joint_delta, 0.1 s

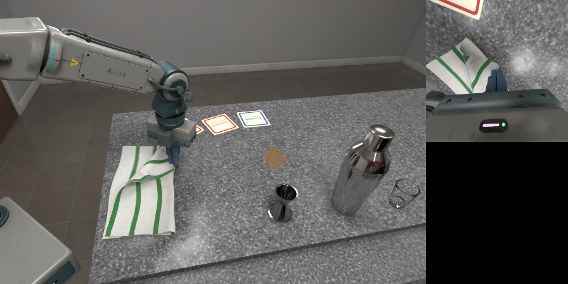R joints -62 28 9 90 -4 62 -31, 251 503 32, -2 0 -100, 97 23 -1, 1. Torso joints 570. Camera 618 110 518, -41 66 -63, 83 55 3

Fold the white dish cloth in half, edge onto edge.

R461458502520498519575501
